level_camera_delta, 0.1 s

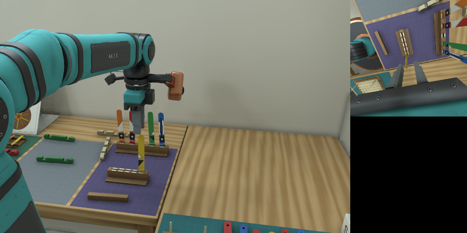R -101 419 877, 0 100 0, 17 0 99, 28. Camera 594, 0 40 92, 100 -1 0

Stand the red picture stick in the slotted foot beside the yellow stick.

R486484554500500501500
